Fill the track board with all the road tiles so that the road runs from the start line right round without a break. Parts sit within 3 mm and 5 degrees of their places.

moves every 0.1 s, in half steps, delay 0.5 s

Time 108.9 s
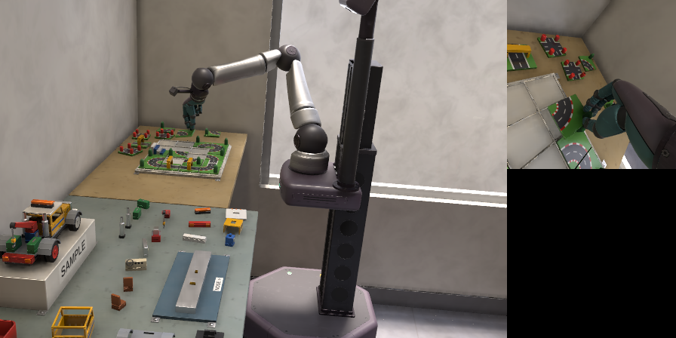C520 R447638734508599508456497590007t516535624i524557625m507556626r490542560l478540554e536569745

R504518499505494506500
R506534500508492509500
R508544501508492509500
R506540500
R503530500e492512509
R502520499
R496512495
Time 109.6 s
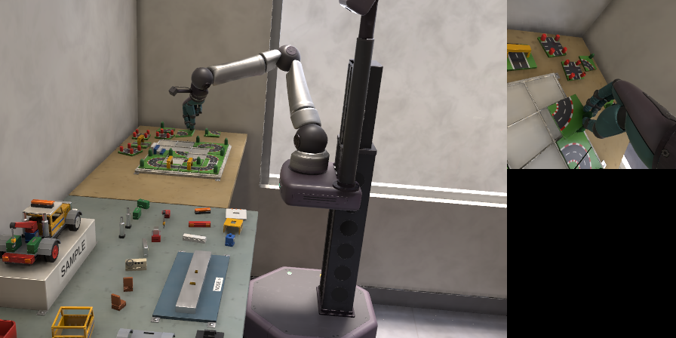C520 R447639734507599509454495589007t516535624i524557625m507556626r490542560l478540554e536570746

R494508492498500501500
R499512498494500508500
R508518504487500516500t499504499m500497499r500500499
R509514505487500516500t500501500i500499500m500499500
Rt501499500i500502500m500501500r500500501
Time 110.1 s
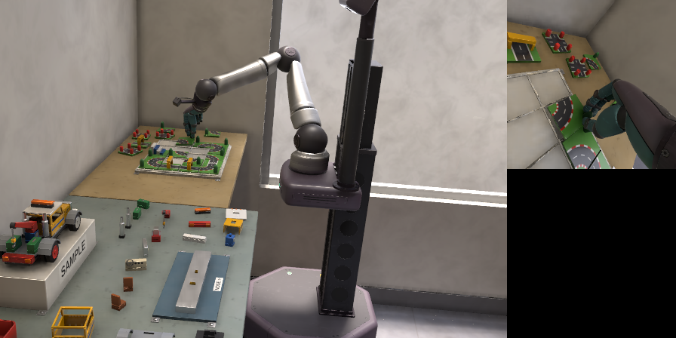C520 R448647735504599511452492587007t516534624i524557625m507556626r490542560l478540554e535571747

Rt500497500i500504500m500503500r500500501
Rt500495500i500506500m500505500
Rt500494500i500506500m500508499r500500502l500500502
Rt500498500m500505499r500498503
Rr500498503
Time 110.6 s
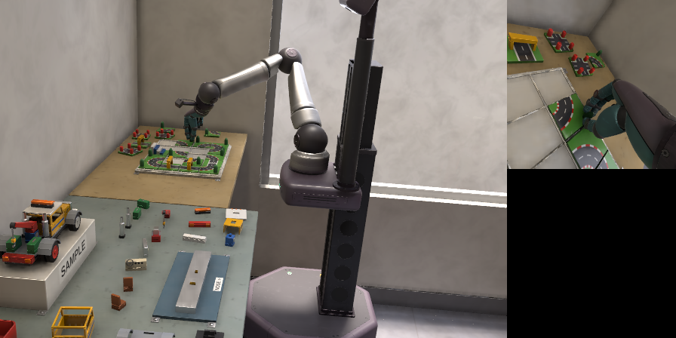C520 R448650734496600505453493588008t515534624i524557625m507557626r490542559l478540554e539573750

R503494500r500499503l500500502
R503480500
R501462502r500500502l500500502e513492497
R493448511e512492495
R481446527503502500500l501499502e507496496
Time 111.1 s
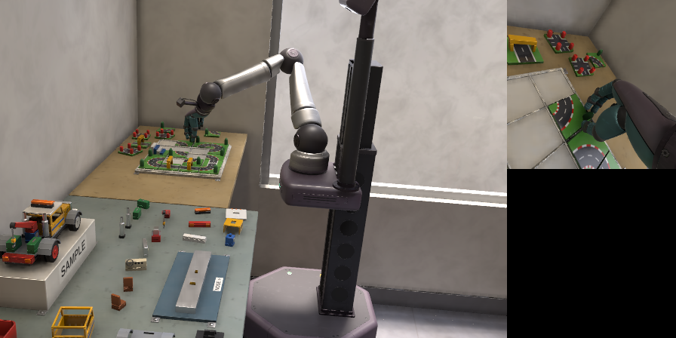C520 R447650734496600505453494588021t515529624i524564625m507565625r490541562l478540556e539573750

R462462555504502502500e493504501
R445480577508504504500e476516509
R433494595509506505500e463526515
R427498603511506504500e455532514
R427500606511508504500e453536513
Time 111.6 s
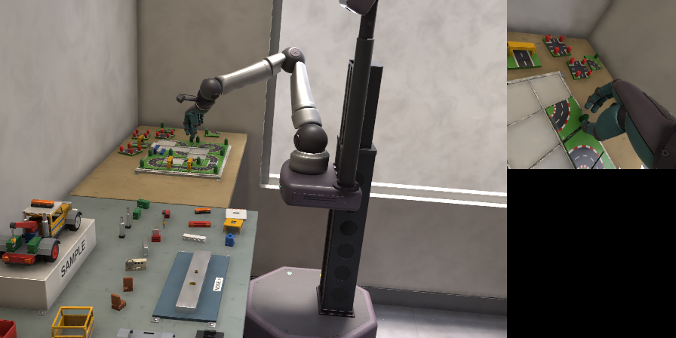C520 R447643736496600505453494588020t515529624i524564625m507565625r490540565l478540558e541571749

R427500606511508504500e449538511
R425500604511506507500e448540510
R425500604511506507500e447542508
R427508603511506507500e443548506
R430514597512506505500e441550505
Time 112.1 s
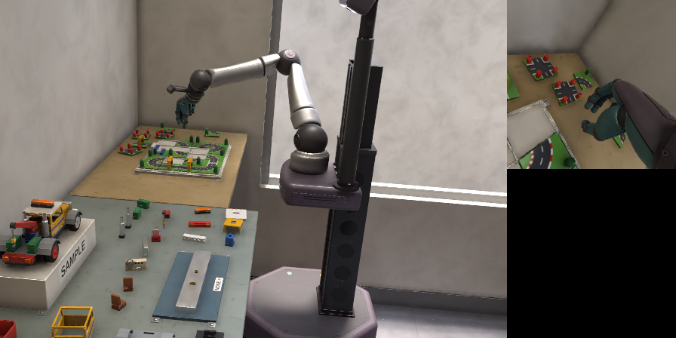C520 R434640754494599511456488589020t515529624i524564625m507565625r490540566l479539559e534577752

R446526579
R461530556508504504500
R480524529
hold
hold
